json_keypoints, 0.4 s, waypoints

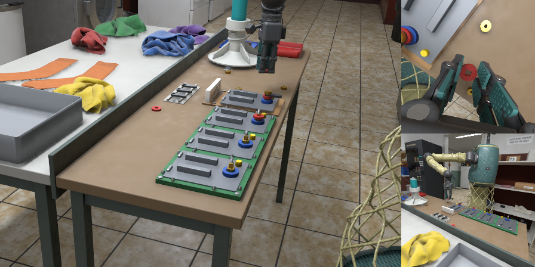R 415 -452 90, 0 0 -100, -19 -98 0, 26. Camera 1073 863 515, -29 -86 -42, -95 30 5
{"arm": {"points": [414.4, -452.4, 210.3, 418.9, -429.9, 90.3, 410.2, -475.0, 90.3]}}

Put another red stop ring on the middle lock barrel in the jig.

{"arm": {"points": [497.7, -311.2, 217.4, 500.0, -302.0, 97.3, 492.8, -320.9, 97.4]}}
